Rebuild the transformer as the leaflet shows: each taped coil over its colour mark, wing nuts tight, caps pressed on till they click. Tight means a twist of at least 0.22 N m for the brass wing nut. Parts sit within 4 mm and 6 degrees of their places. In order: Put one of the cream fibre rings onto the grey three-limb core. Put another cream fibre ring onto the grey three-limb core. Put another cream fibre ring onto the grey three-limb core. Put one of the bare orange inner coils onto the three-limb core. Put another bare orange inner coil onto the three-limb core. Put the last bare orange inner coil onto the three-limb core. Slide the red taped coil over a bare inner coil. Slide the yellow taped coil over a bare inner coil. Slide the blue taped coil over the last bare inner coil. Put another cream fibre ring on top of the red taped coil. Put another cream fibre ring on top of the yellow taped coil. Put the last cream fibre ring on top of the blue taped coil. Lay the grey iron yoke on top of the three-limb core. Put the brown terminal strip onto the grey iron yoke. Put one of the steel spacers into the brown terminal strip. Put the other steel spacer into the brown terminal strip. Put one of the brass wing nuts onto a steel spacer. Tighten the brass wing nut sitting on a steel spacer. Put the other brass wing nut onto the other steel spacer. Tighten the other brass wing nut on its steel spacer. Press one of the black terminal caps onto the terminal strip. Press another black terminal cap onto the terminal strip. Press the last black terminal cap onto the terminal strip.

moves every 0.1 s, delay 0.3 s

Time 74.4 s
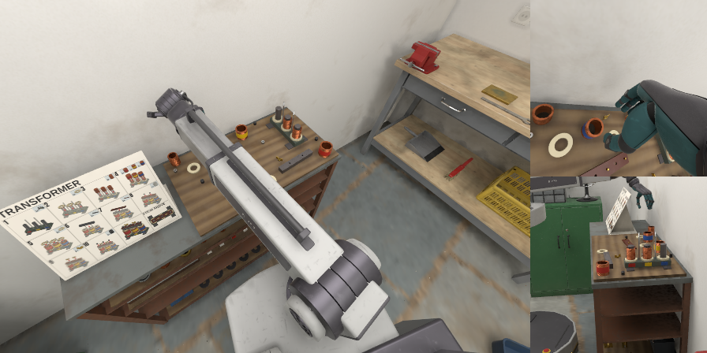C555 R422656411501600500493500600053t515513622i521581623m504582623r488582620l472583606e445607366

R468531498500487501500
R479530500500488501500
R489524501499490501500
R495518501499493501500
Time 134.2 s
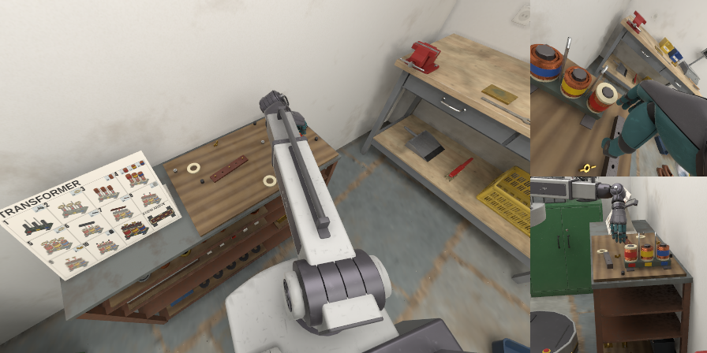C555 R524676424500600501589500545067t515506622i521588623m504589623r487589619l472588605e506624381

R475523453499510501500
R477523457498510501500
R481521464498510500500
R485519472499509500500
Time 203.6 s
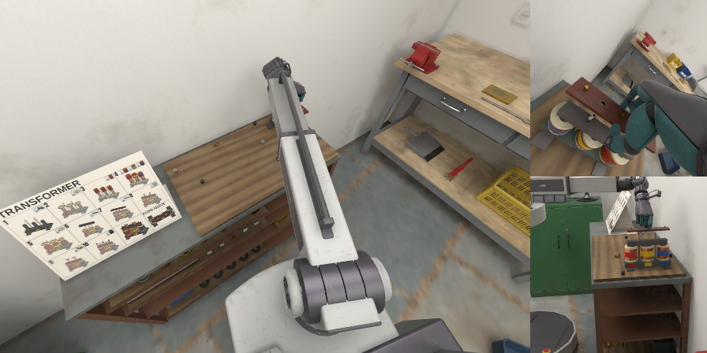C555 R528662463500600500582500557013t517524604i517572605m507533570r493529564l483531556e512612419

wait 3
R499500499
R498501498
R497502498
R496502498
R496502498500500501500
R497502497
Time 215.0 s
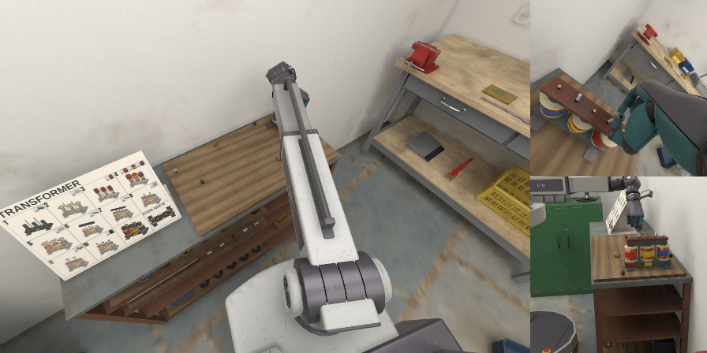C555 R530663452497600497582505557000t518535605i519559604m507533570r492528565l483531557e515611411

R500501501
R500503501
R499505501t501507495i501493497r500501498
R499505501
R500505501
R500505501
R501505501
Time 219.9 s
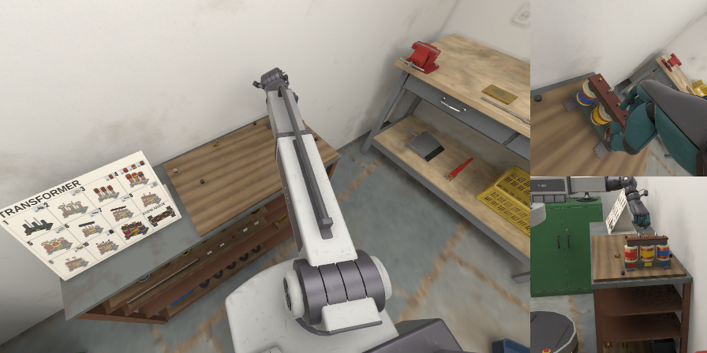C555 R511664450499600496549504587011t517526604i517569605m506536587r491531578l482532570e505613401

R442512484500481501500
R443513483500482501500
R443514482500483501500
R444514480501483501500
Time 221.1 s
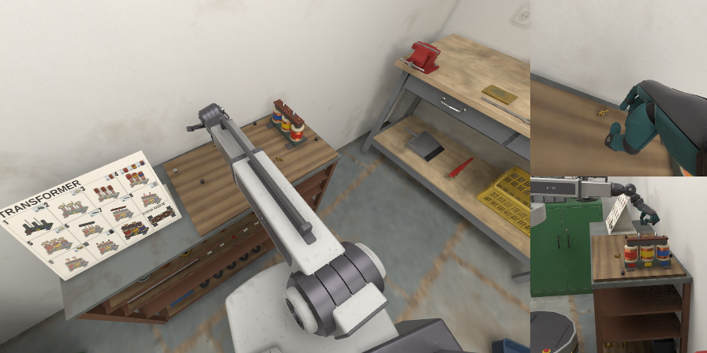C555 R437681423501600499466501594011t517526604i517569605m506536587r491531578l482532570e462628378

R452520469500477501500
R458520472500476502500
R465518476500476502500
R476516482499478501500
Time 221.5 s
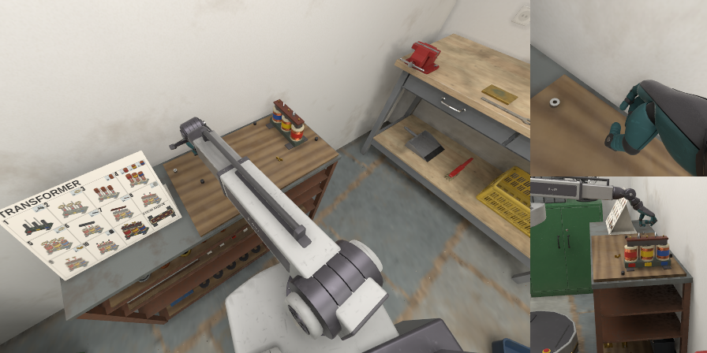C555 R415689409502600500439501579011t517526604i517569605m506536587r491531578l482532570e449635371

R487512489499482501500
R494508495499487501500
R497506498499491501500
R499504499500495501500
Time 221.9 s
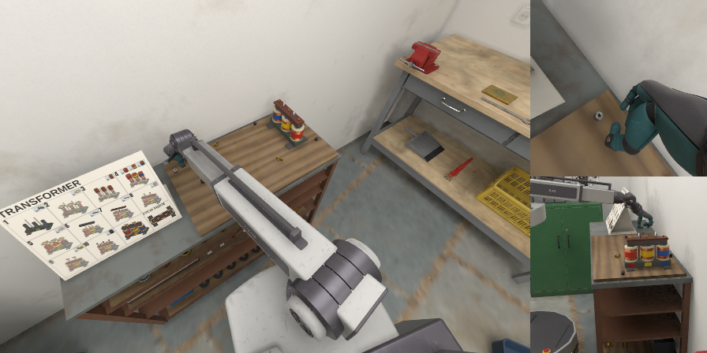C555 R402696400501600501416500554011t517526604i517569605m506536587r491531578l482532570e444641371

R501501500500498501500
R501500501
hold
hold
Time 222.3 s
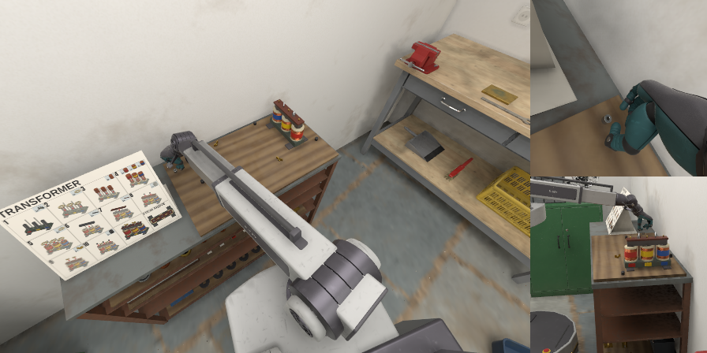C555 R400698398500600501410499544011t517526604i517569605m506536587r491531578l482532570e444643372

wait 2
R500508496
R500516492
R500515495499500499500
R500511499
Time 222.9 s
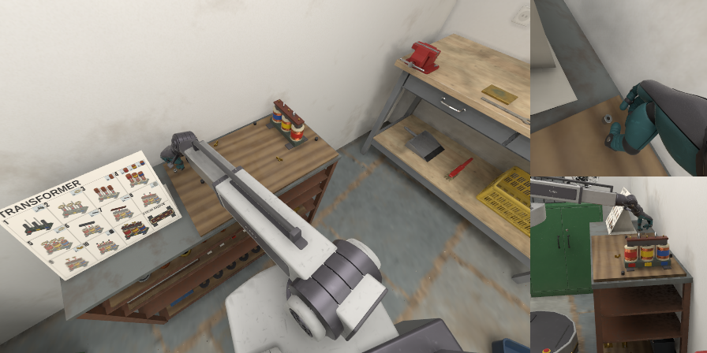C555 R400699398499600500410499543011t517526604i517569605m506536587r491531578l482532570e444644371

R500506500500500500500
hold
R501500501
hold
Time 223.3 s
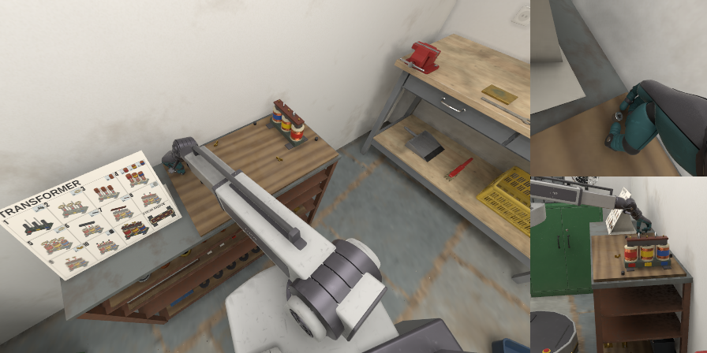C555 R400705396500600500410500543011t517526604i517569605m506536587r491531578l482532570e443649370

Rt500502500i500499500
Rt500505500i500495500
hold
Ri500495500
Ri501495499
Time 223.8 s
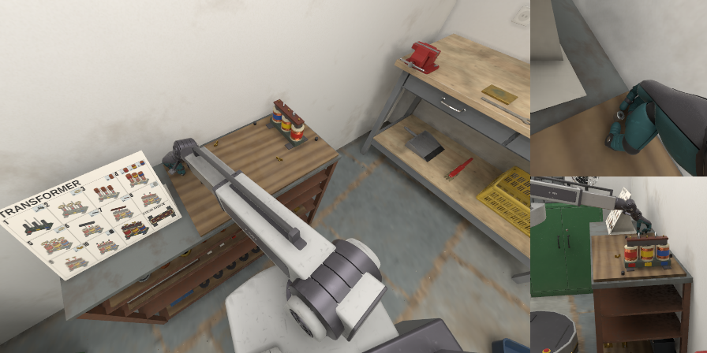C555 R400705396500600500410500543007t517529604i518567605m506536587r491531578l482532570e443649370

Rt500501500i501495499
Rt500502500i501495499
Rt500503500i500495499
Rt500501500i500499500
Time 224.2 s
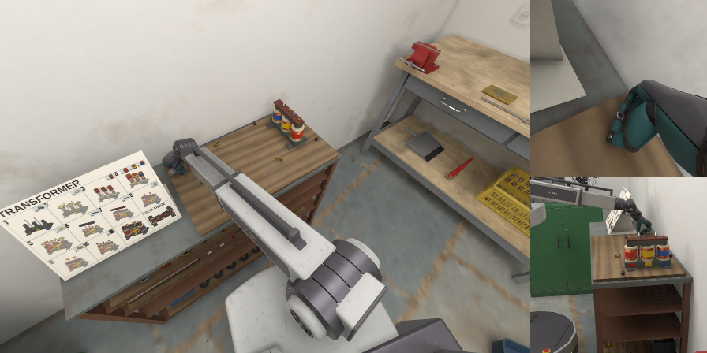C555 R400705396500600500410500543002t517532604i518562605m506536587r491531578l482532570e443649370

Rt501502498i501497498m500500499r500500498
Rt501504497i501495497m501498496r500499496l501499497
Rt501506497i501493496
Rm500498496r500499496l502499496
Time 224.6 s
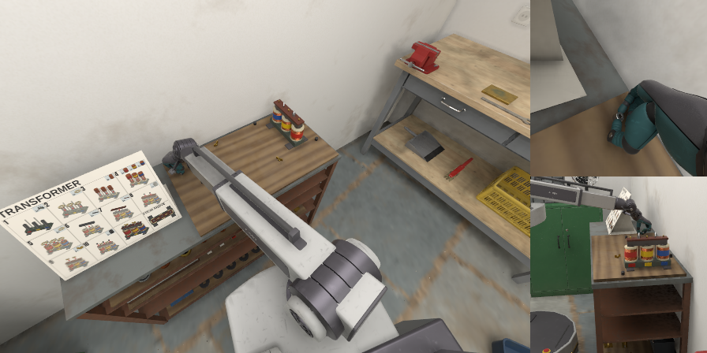C555 R400705396500600500410500543000t517533604i519560605m506536587r491531578l482532570e443649370

Rt500507497i501492496m500498496r500499496l502500496
Rm500498496r500499496l502500496
Rm500499496r500499496l501499496
Rm500499496r500499496l500499496
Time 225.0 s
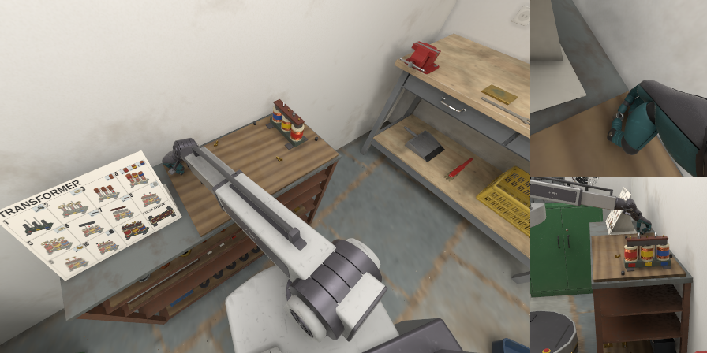C555 R400705396500600500410500543000t518534604i519559604m506534582r492530574l483531565e443649370

R500498501m500499496r500499496l500499496
R501491501500501500500m500499496r500499496
R502481502500504500500m500499496r500499496l500500498
R505471506500511500500r500500496
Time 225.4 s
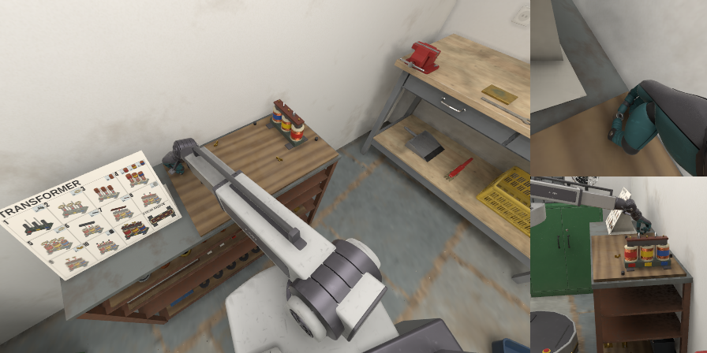C555 R400705396500600500410500543000t517535604i519559604m507532577r492529570l483530560e443648370

R510464511500518500500m500500497r500500496l500501499
R520461519499522500500
R529461528499524499500
R536465534500524499500t501506496m500501498r500501497
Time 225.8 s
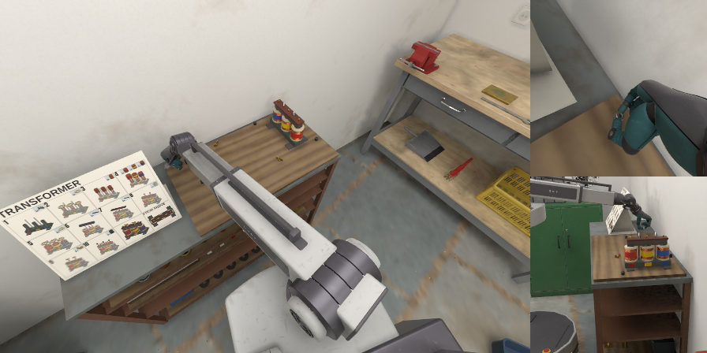C555 R402693398500600500418500557000t517535604i519559604m507531573r492528566l483530557e444638369

R540470536500523500500
R543475536500521500500
R545478536500519499500
R547481536500519499500
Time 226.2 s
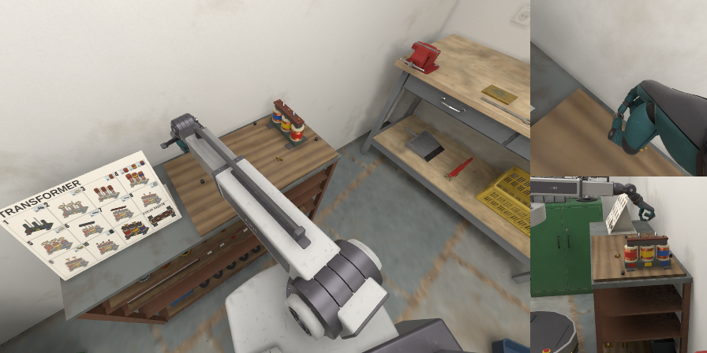C555 R416678412500600498444501583000t518535604i519559604m507532570r492529564l483531557e452625374

R549483536500519499500
R551485535500518499500
R551487533500517499500
R552489532499517499500
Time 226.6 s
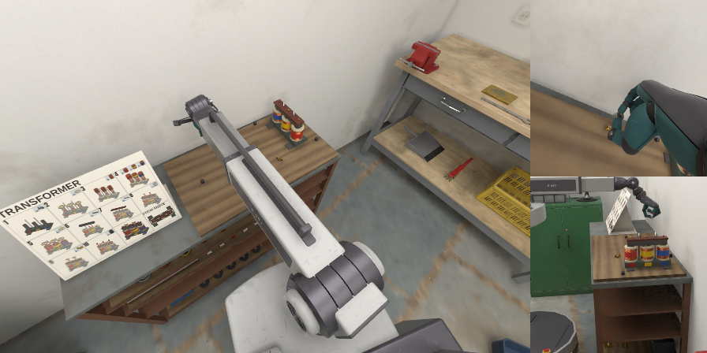C555 R439668430500600498473502596000t518535604i519559604m507532570r492529564l483531557e462617383

R553490531499518499500
R554491530500518499500
R555492529500518499500
R556494528500518499500
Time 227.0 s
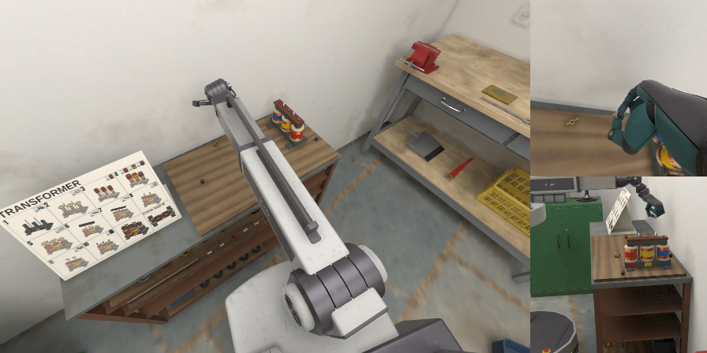C555 R458663442499600497496503600000t518535604i519559604m507532570r492529564l483531557e475612395

R556495526500518499500
R557496524500519500500
R557497523500521500500
R558498521499523499500
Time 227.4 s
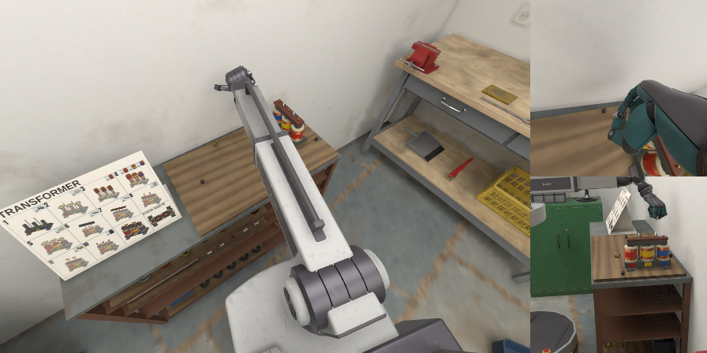C555 R482660455499600497524503597000t518535604i519559604m507532570r492529564l483531557e489610406

R557500519499525499500
R548502514500525499500
R538503510500524500500
R525504506499521500500t500507495
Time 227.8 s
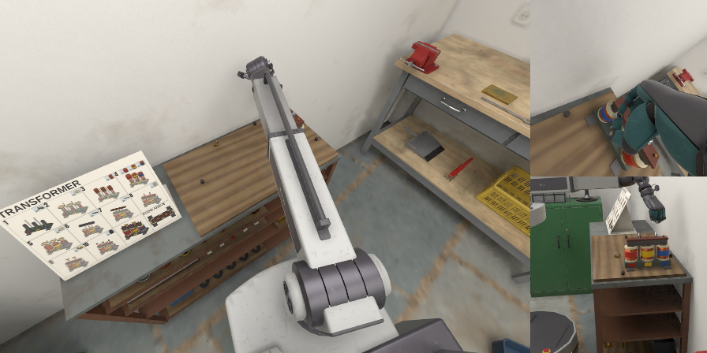C555 R507659464497600496555505583000t518535604i519559604m507532570r492529564l483531557e502608417

R515505504499517499500
R507505502500512499500
R503505501500507500500
R501504501
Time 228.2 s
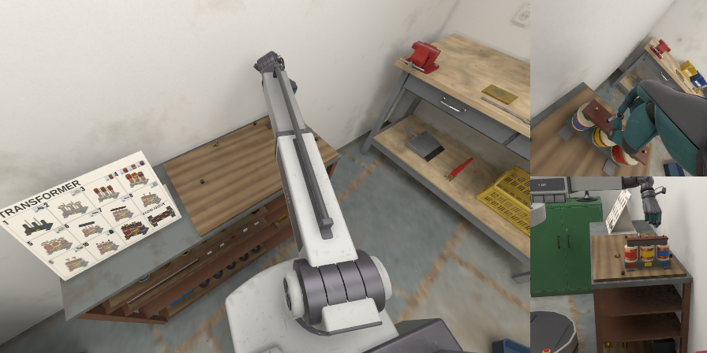C555 R519661468496600497579505561000t517535604i519559604m507532570r492529564l483531557e507610425

hold
hold
hold
R500500500
